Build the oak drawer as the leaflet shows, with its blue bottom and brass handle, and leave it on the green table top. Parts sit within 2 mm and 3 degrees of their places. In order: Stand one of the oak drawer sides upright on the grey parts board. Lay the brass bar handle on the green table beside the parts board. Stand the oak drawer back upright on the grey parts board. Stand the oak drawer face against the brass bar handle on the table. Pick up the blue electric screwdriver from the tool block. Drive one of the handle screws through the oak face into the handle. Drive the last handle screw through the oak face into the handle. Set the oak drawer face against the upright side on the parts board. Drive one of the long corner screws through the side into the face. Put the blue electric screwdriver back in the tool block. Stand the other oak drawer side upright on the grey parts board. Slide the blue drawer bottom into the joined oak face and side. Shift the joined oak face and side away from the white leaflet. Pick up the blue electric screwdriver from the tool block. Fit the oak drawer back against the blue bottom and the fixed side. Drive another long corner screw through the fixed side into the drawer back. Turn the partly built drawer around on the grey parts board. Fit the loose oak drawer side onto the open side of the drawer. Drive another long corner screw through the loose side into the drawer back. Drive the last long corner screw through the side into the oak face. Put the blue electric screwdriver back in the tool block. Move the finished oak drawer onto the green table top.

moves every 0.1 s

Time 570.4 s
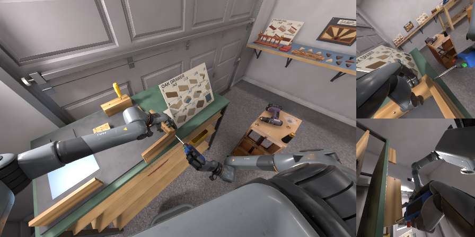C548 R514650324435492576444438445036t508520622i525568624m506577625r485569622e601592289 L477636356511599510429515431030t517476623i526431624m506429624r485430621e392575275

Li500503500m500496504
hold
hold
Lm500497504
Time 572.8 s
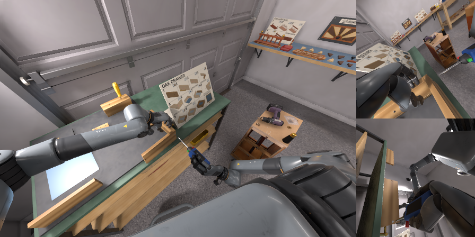C549 R519649318436492576444437446036t511519622i526569624m506575625r486566621e605590284 L478635353509599505428510431030t517476623i526430625m506429627r485430621e393573274

R504500494t508546481r500500499 L501480500m500501499
L501482500m500501498
Rr501494498 L500487499
L499494500
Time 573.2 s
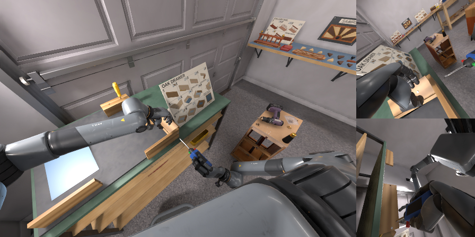C549 R521649315436492576444437446036t509520622i526569624m506576625r486567621e606589283 L478628353508600504428509431030t517476623i526430625m506430626r485430621e392568275

hold
hold
hold
hold
Rt508545482
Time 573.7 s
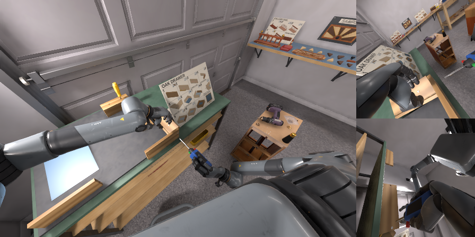C549 R521649315436492576444437446036t509520622i525569624m506576625r486566621e606589283 L478627353508600504428508431030t517476623i526430625m506430625r485430621e392567275

hold
L499501500
hold
hold
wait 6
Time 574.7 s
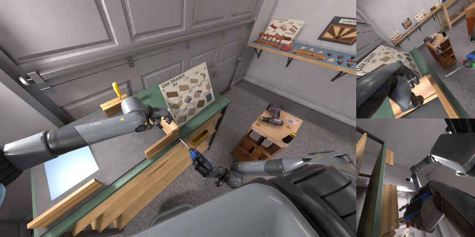C549 R521649315436492576444437446036t509520622i525568624m506576625r486567621e606589283 L477627353508600504428509431030t517476623i526430625m506430625r485430621e392567275

L505501501498500502500t500503501i500497500m500497500r500497500
L511502503495500505500
L519503506492501509500
L524505509490502512500
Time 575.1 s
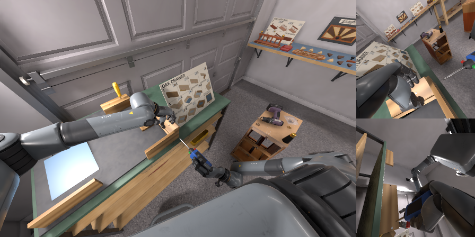C549 R521649315436492576444437446036t509520622i525568624m506576625r486567621e606589283 L483628355499600495428496431035t517479624i526427625m506427625r485427621e398566281

L527507511488504515500
L526509512488506516500
Rt507545482r501495499 L524509511488507514500
L520510509490507512500
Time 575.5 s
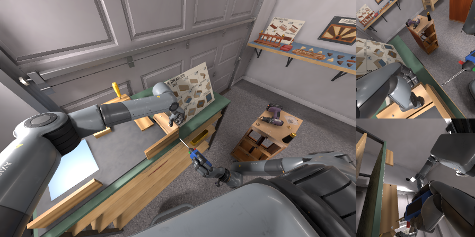C549 R521649315436492576444437446036t508520622i525568624m506576625r486567621e606589283 L492632360477595478426468441036t517479624i526427625m506427625r485427621e421562294

L514507507493506509500
L509505504495504507500
hold
L500500500500501501500
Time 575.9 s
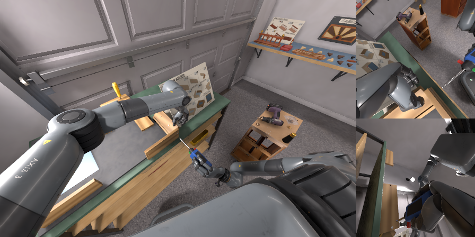C549 R521649315436492576444437446036t506520622i525568624m506576625r486567621e606589283 L495634361468591473426458447036t517479624i526427625m506427625r485427621e435562297

L499500500
hold
L500500500
hold
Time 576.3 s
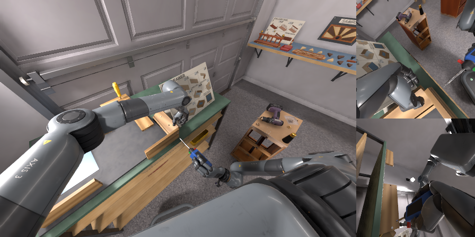C549 R521649315436492576444437446036t506520622i525568624m506576625r486567621e606589283 L495634361468591474426458448036t517479624i526427625m506427625r485427621e436562297

hold
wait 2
Rt511545482i498475490r501493498 L499502499
L499504499
L498507499
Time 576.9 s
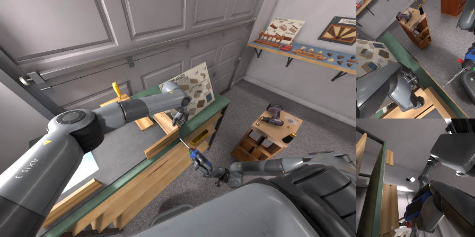C549 R521649315436492576444437446036t507520622i525568624m506576625r486567621e606589283 L495635361468591474426458448036t517479624i526427625m506427625r485427621e435562297

L497509499
L495511498500499499500
L495512498
L495512498e496502498
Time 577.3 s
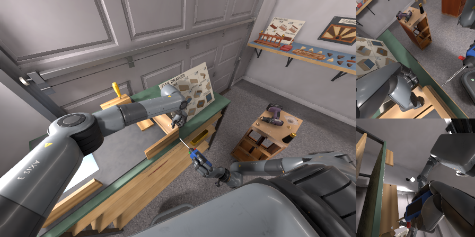C549 R521649315436492576444437446036t507520622i525568624m506576625r486567621e606589283 L494640361469591474426459447036t517479624i526427625m506427625r485427621e434565296

L496512497500500500500
L496509498
L497506499m500500499
hold
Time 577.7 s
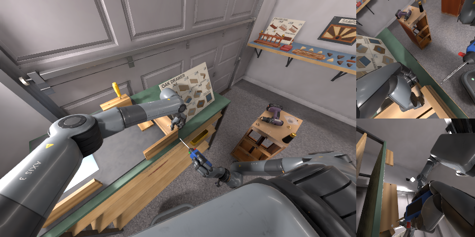C549 R521649315436492576444437446036t507520622i525568624m506576625r486567621e606589283 L492643360469591473426459447036t517479624i526427625m506427625r485427621e433566296

hold
L500500499
hold
Lt500496500i500504500m500502501
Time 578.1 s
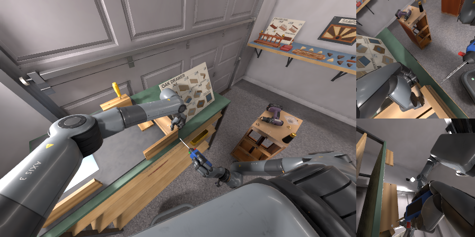C549 R521649315436492576444437446036t507520622i525568624m506576625r486567621e606589283 L492643360469591473426459447036t517479624i526427625m506427624r485427621e433566296

Lt500494500i499506500m500508501
Lt500494500i499506500m500510501
Lt500495500i500501500m500501500
Lt500497499i500503499m500502499
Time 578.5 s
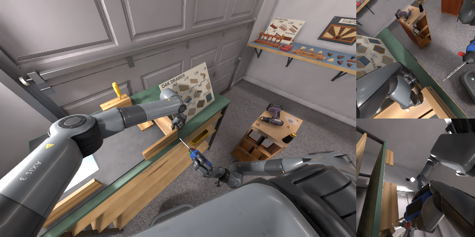C549 R521649315436492576444437446036t507520622i525568624m506576625r486567621e606589283 L492643360469591473426459447025t517473624i525432625m506432626r485427621e433566296

Lt501488496i499508497m500504497r500502500
Rt512545482r500494499 Lt502479493i499514496m500508497r500503499
Lt503471488i499518494m500511496r500505499
Lt504468486i498520493m500512496r500505499
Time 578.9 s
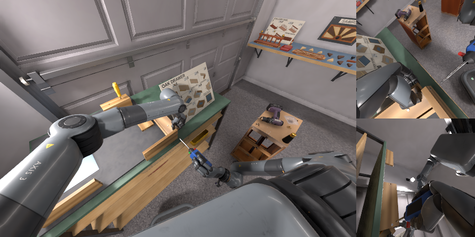C549 R521649315436492576444437446036t508519622i525568624m506576625r486567622e606589283 L492643360469591473426459447017t517468622i525435624m506434624r485430620e433566296

Rr500497499
Li498520493m500511496r500503500
Lt503472488i499518494m500510496
Rr500495499 Lt503475490i499516495m500509497
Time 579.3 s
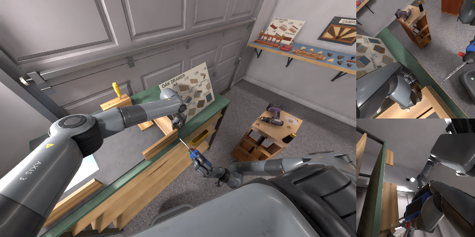C549 R521649315436492576444437446036t508519622i525568624m506576625r486567622e606589283 L492643360469591473426459447016t517468622i525436624m506435624r486432620e434566296

L500500500501500499500t502480493i499513497m500507498
Lt502483494i499511497m500506498
Rr500497499 Lt502485495i499509497m500505498
Lt501488496i499508497m500504498r500501500
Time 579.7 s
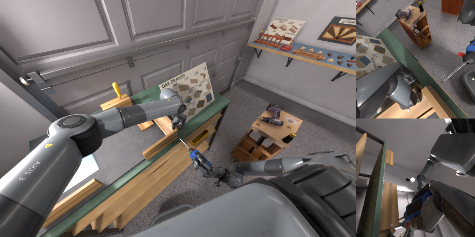C549 R521649315436492576444437446036t508519622i525568624m506576625r486567622e606589283 L492643360469591474426459447017t517469623i525435624m506435624r486432621e433566296

Lt501490497i500507498m500504499
Rr500495499
L500500500t502484495i499510497m500505498r500502499
L500499500t502483495i499511497
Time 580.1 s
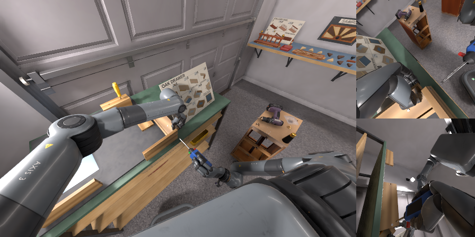C549 R521649315436492576444437446036t508519622i525568624m506576625r486567622e606589283 L492643360469591474426459447017t517469622i525435624m506435624r486432620e433566296

Rt510546482r500497499 L500498500501499498500t502482495m500506498
L499496499502499497500i499511497
L498495499503500496500
Rr500494499 L499495499503500495500t502484495i499510497r500501500
